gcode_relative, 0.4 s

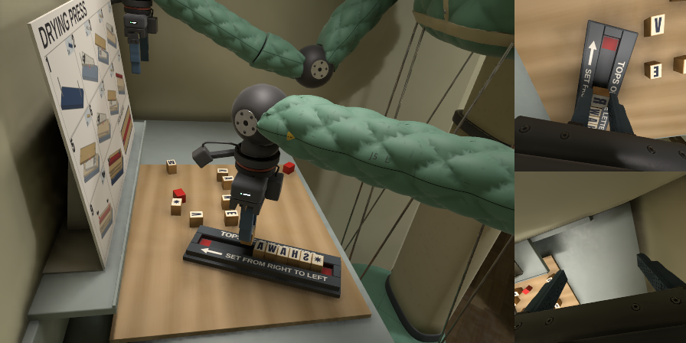R 852 -123 214, 0 0 -100, 0 -100 0, 110. L 591 375 84, 0 0 -100, -31 -95 0, 25. Camera 663 857 487, -13 -85 -51, -99 9 11

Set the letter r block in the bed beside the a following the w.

T1 G91 G1 X0.0 Y-0.1 Z0.0
T2 G91 G1 X-0.7 Y0.2 Z-19.1 A-0.3 B-0.4 C0.6 S0.8
